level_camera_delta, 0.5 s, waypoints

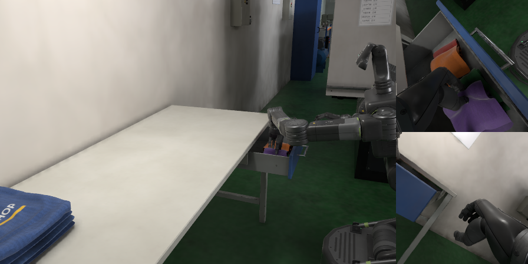R 730 666 1935, -65 71 27, -64 -71 29, 34, tips 15 22 124, 21 72 126, 4 72 125, -12 71 122, -27 74 109. L 408 700 1632, -13 94 -31, -38 -34 -86, 6, tips 14 -29 125, 21 -49 125, 4 -50 127, -12 -46 121, -28 -49 110. Base. Camera 1405, -1 33 94, 100 3 0

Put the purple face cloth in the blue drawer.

R500500500500500500501t500500500i500500500m500500500r500499500l500500500 L501498503509500497522t502506499i500479501m500483499r500479501l500479500
